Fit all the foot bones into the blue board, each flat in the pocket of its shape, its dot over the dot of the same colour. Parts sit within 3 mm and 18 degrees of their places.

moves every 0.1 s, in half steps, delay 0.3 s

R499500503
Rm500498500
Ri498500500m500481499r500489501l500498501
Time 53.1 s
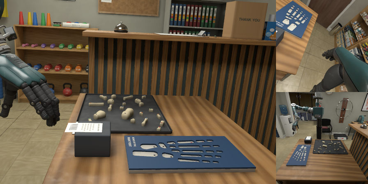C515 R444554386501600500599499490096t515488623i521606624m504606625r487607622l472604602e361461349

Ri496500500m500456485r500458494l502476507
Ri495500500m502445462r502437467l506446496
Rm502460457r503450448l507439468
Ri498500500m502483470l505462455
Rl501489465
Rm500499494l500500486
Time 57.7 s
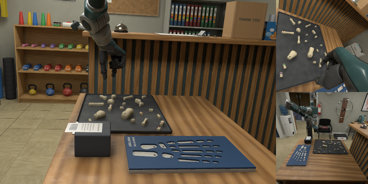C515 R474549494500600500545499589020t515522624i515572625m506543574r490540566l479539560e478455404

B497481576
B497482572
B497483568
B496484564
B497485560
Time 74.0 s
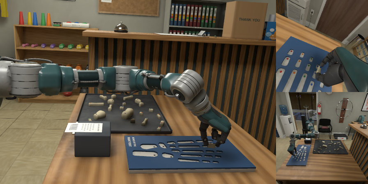C515 R562591438500598521600500499009t516531625i516566625m507545566r490542559l478540554e489552489

hold
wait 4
R501500502
hold
hold
R497498499
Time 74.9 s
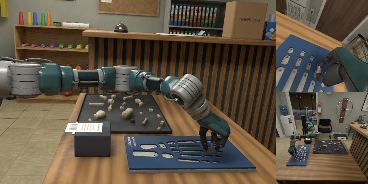C515 R562592438500598521600500499009t515531625i516566625m507545566r490542559l478540554e489552490

hold
R493500499502502499500
R486504497
R486510497500502500500
R490516497
R497516499
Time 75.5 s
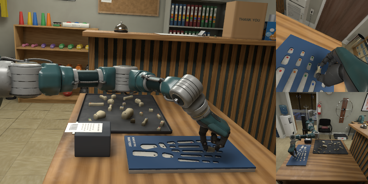C515 R561593438500598521600500498009t515531625i516566625m507545566r490542559l478540554e488552490

R500510500t502505499
R498506501t501503499i500497499
R497506499t499500500i500499500
R497506499t499499500i500501500
Rt499498500i500502500
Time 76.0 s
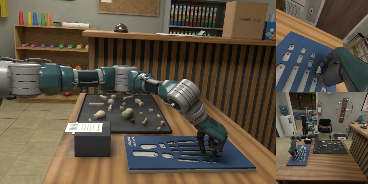C515 R561596438500598521600500497009t516531625i516566625m507545566r490542559l478540554e488552491

Rt500498500i500502500
Rt500497500i500503500
Rt500495500m500499502r500500502l500500502
Ri499500500m500499505r500500503
Rm500500506r500501503
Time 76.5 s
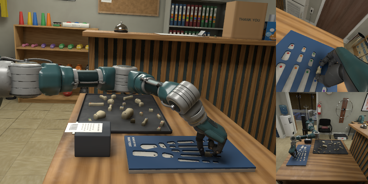C515 R561597438500598521600500497014t515528625i516570625m507545566r490542559l478540554e488552491

R498494501i500499500m500500502r500500502l500500502
R498486501m500500502r500500502
R496474502m500500502l500500502
R493464503500498500500r500500502
R483454518500490500500t501503500i500498500m500500502r500498502l501499502
